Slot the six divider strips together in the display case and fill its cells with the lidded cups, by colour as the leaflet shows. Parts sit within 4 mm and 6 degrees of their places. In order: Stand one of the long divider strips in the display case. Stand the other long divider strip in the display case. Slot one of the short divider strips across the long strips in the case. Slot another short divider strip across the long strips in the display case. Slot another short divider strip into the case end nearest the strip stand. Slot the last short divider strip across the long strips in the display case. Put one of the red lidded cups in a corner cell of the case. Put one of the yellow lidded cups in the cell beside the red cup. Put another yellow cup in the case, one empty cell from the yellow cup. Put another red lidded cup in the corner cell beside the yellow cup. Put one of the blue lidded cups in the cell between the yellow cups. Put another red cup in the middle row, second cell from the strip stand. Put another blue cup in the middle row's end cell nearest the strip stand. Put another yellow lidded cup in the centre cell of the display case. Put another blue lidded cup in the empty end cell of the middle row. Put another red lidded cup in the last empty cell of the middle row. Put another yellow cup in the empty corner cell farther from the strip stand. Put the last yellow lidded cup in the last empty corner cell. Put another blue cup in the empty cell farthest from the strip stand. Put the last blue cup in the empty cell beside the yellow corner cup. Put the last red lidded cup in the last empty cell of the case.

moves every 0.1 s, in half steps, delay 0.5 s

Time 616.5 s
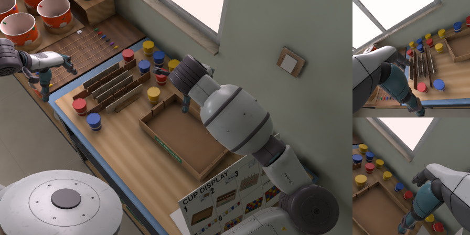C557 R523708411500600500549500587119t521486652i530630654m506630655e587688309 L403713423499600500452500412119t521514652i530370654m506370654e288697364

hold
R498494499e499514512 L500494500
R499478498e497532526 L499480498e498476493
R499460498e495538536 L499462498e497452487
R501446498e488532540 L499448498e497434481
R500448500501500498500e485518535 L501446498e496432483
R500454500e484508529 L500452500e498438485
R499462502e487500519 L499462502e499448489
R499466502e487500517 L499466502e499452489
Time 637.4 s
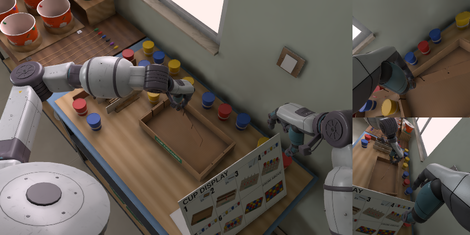C557 R583694361500600500464500593048t522511653i522604655m508555593e600688237 L513754428493600498425493434000t521450653i525433654m509444579e380713424

L502516499500496500500
hold
hold
hold
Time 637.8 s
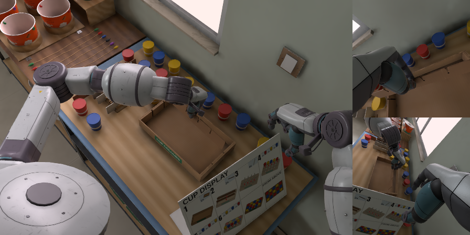C557 R583694361500600500464500593048t522511653i522604655m508555593e600687237 L525757422491599494443490419000t521450653i525433654m509444579e399713424

L500512500
L498524499502502499500
L496526499
L498518499
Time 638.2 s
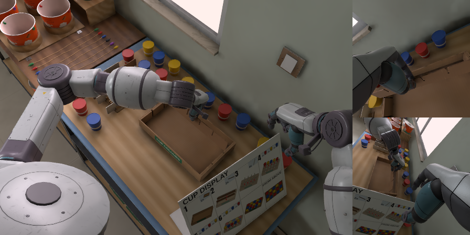C557 R582694361500600500464500593048t522511653i522604655m508555593e600687237 L525760421491599494445490417000t521450653i525433654m509444579e402715424

L502508499
L504504499
L507502498
hold
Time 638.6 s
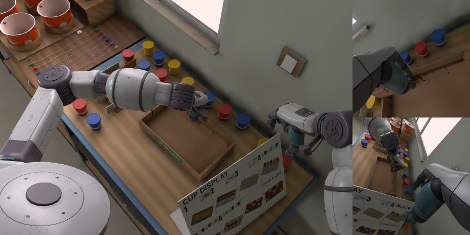C557 R583694361499600500464500593048t522511653i522604655m508555593e600687237 L525762421491599495445491417000t521450653i525433654m509444579e402716424

L502502494506500493500e494498500
L496502491514500487500
L488506489520500480500t504483494
L485508488522500479500
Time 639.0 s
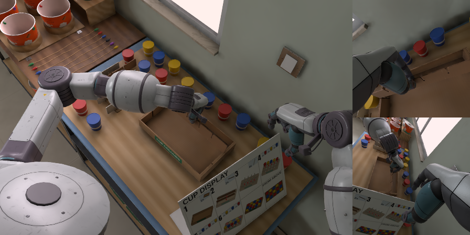C557 R583694361500600500464500593048t522511653i522604655m508555593e600687237 L526764421491600495444491417000t521450653i525433654m509444579e402717423

L487508493515500483500
hold
L500500500
hold
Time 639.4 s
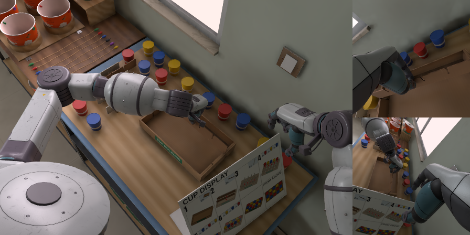C557 R583694361499600500464500593048t522511653i522604655m508555593e600687237 L526764420497600501444499417000t521450653i525433654m509444579e400717424

hold
L498516499
L498532499499500502500e498508499
L500546500
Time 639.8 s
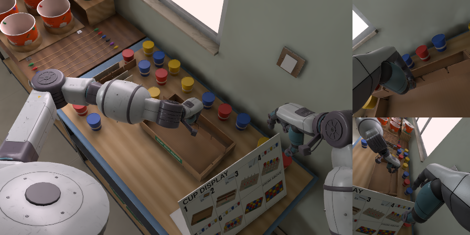C557 R582694361500600500464500593048t522511653i522604655m508555593e600687237 L524766419507599509445511418000t522450653i525433654m509444579e394721423

L502544501
L500538500
L498524499
L500512500
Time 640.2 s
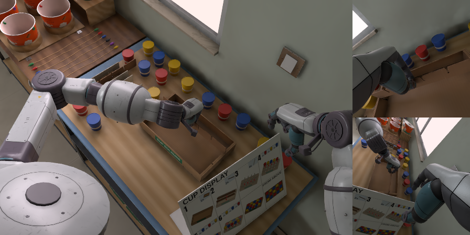C557 R583694361500600500464500593048t522511653i522604655m508555593e600687237 L524767419506599509445511417000t522450653i525433654m509444579e394722423

L500506500
hold
hold
L500498500t501491497i501508497
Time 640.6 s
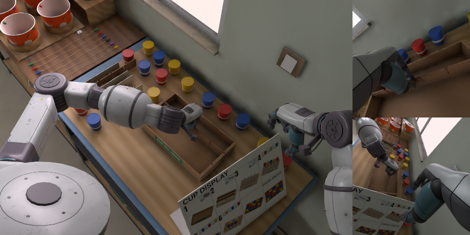C557 R583694361499600500464500593048t522511653i522604655m508555593e600687237 L524775419505599509445510417000t522450653i525433654m509444579e394725423

Lt500501500i500501500
L500498500i500499500
L500498500
Lt501500500i500499500
L500494500t501501500
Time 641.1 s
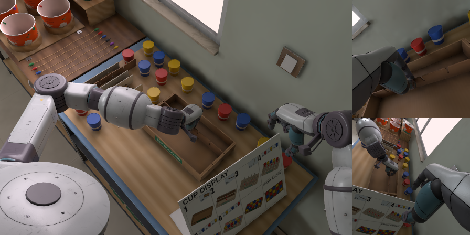C557 R583694361500600500464500593048t522511653i522604655m508555593e600687237 L524776419506599509445511417000t522450653i525433654m509444579e394726422

L500474500t500504500i499496500
L495450503500504500500t500505499i499496499e492470506
L470440519500518500500t500504500m500500502e450460508
L441448538500532500500t500503500i500498500e401458506
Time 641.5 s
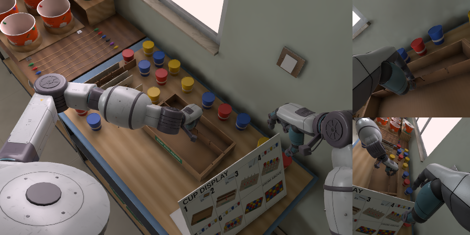C557 R583694361500600500464500593048t522511653i522604655m508555593e600687237 L524776419505599509445511417000t521452653i525431655m509444579e394726423

L418466555498538499500t500502501i500499501m500501508e371472497
L408480561499542498500i500499501m500501505e358478488
L405494562498542499500m500501508e360484480
L407500565498542499500m500500507e372482475
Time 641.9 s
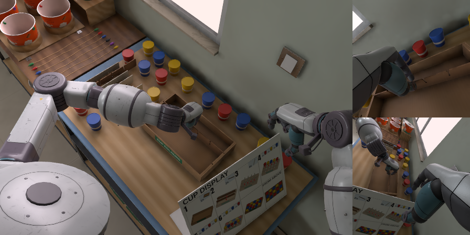C557 R583694361499600500464500593048t522511653i522604655m508555593e600688237 L524771419506599509444511418000t522455653i524428654m509444579e394724423

L407502565498542499500m500500506e388484471
L407502565498542499500e396484469
L405500562498542499500e411486469
L407500565498540499500e423490470
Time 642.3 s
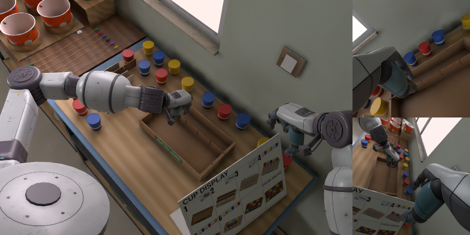C557 R582694361499600500464500593048t522511653i522604655m508555593e600687237 L510763428507599508426511434002t521458653i524426655m509446585e372717423

L407500565498540499500e439494474
L407502565498542499500
L407502563498542499500
L409500563498542499500
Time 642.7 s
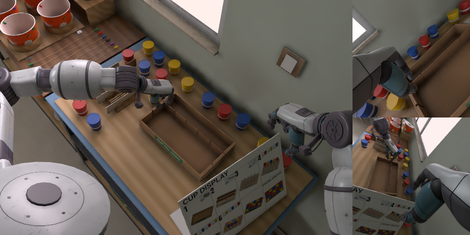C557 R583694361499600500464500593048t522511653i522604655m508555593e600688237 L492763440509599505410510458003t521459653i524425655m509446592e349714418

L409502563500542500500e489508493
L407502563499542502500e497506497
L407502563499542502500e506506502
L410502561499542502500e516504508
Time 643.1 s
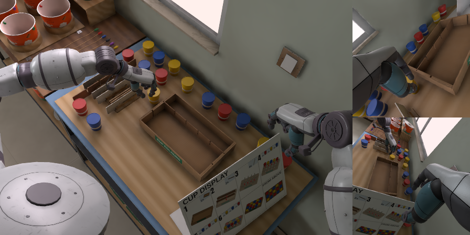C557 R583694361499600500464500593048t522511653i522604655m508555593e600688237 L474763452510599502402510485003t521459653i524425655m509446592e336713412

L409504563499542502500
L410504561499540504500
L415510557499538504500
L427516549499534504500
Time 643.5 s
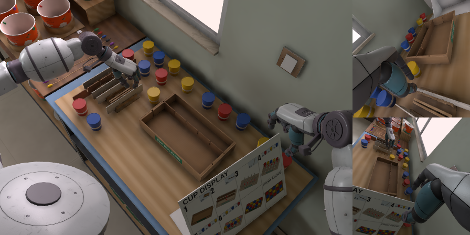C557 R583694361500600500464500593048t522511653i522604655m508555593e600687237 L455763465511599499402511514002t521459653i524425655m509446592e332715410

L450526535499526504500e537500516
L470532519499516504500
L488522507501508504500
hold
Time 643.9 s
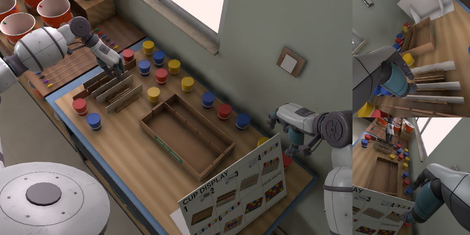C557 R583694361500600500464500593048t522511653i522604655m508555593e600688237 L437763477511599496410512541002t521459653i524425655m509446592e335716412

L500500500
hold
hold
L499520502
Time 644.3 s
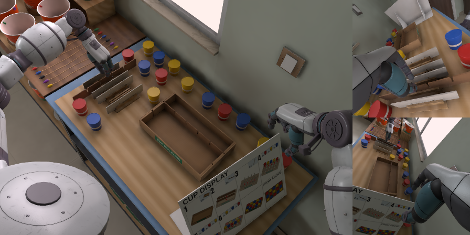C557 R583694361500600500464500593048t522511653i522604655m508555593e600687237 L426767484510599494419512557002t521459653i524425655m509446592e342717414

L500538500
L500542500
L500528500
L500514500
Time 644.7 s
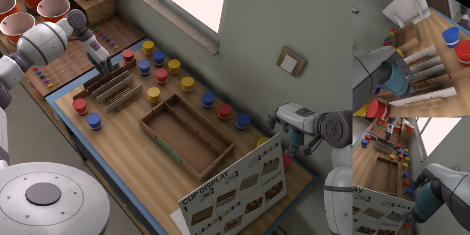C557 R583694361500600500464500593048t522511653i522604655m508555593e600687237 L425769485509599494419510558002t521459653i524425655m509446592e343717415

hold
hold
hold
hold
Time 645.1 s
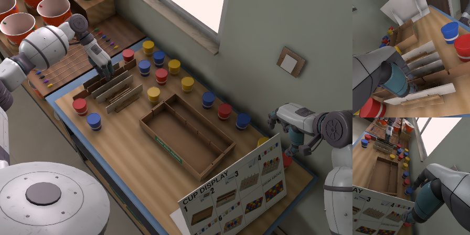C557 R583694361500600500464500593048t522511653i522604655m508555593e600687237 L425775485508599494419510558002t521459653i524425655m509446592e343719414

hold
hold
Lt500499500
Lt500496500i500503500
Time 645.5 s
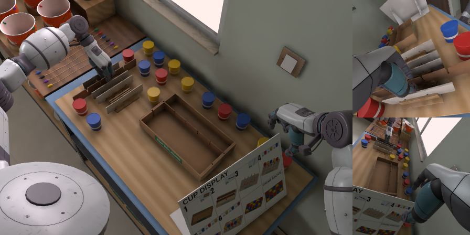C557 R583694361500600500464500593048t522511653i522604655m508555593e600687237 L426776485508599494419510558002t522459653i524425655m509446592e343720414

Lt500494500i500504500
Li501505500
Lt500495500i501505500
Lt500495500i501505500
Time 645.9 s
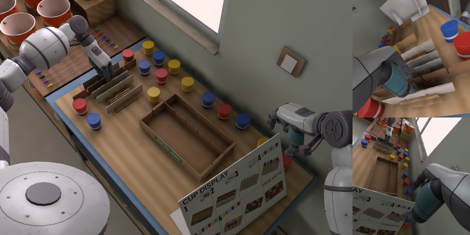C557 R583694361500600500464500593048t522511653i522604655m508555593e600687237 L425776485508599494419510558002t522459653i524425655m509446592e343720414

Lt500498500i500504500
Lt501493497i501507497m500500499
Lt501486494i502514494m500500496
Lt502481492i503517492
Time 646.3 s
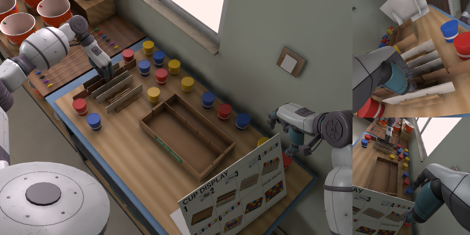C557 R583694361500600500464500593048t522511653i522604655m508555593e600687237 L425776485508599494419510558000t522453653i525430655m509446592e343720414

Lm500500496
L500484500t502483494i503517493m500500496
L500458500m500500496
L502426499500498500500m500500496e493468502
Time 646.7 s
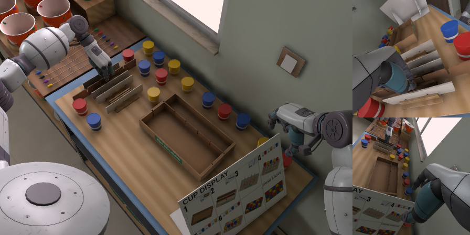C557 R583694361500600500464500593048t522511653i522604655m508555593e600687237 L425776485508599494419510558000t522451653i525433655m509446592e343720414

L505402495500494500500e487458501
L522404479499484502500m500500496
L546428458501470502500
L569462439503462503500
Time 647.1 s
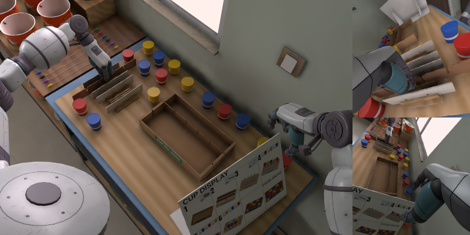C557 R583694361500600500464500593048t522511653i522604655m508555593e600687237 L426774485508599494419510558000t521450652i525433654m509446586e343720414

L577480433503460503500m500499498e454488478
L581492428501460502500e465490483
L583498428501458502500e474490487
L583502428501458502500e484492492
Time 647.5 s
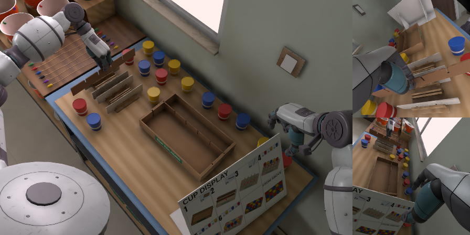C557 R583694361499600500464500593048t522511653i522604655m508555593e600688237 L428757482508600495415509552000t521450653i525433654m509446581e340713414

L583502428501458502500e491490496
L583502428501460502500e503486503
L583502428501460502500
L583502428501460502500
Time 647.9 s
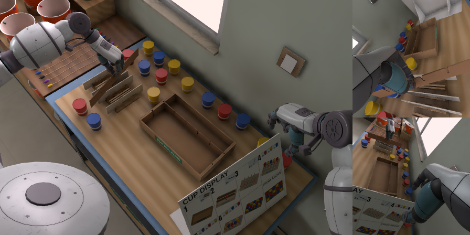C557 R583694361499600500464500593048t522511653i522604655m508555593e600687237 L443752469505600499404505526000t521450653i525433654m509445579e332710410

L583500428501460504500
L583500428501460504500e551486526
L584500431501458504500e565484529
L582502430499458504500e573488531
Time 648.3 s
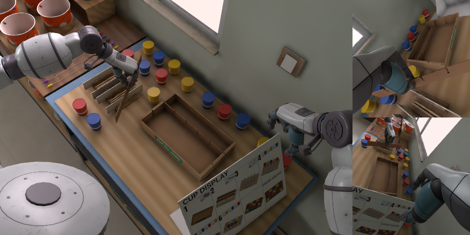C557 R583694361499600500464500593048t522511653i522604655m508555593e600687237 L460753455501600501400501498000t521450653i525433654m509445579e331708410

L582500430499460504500e587490533
L582502430499460504500e601492532
L584498431499460504500e610488530
L582502430498458506500
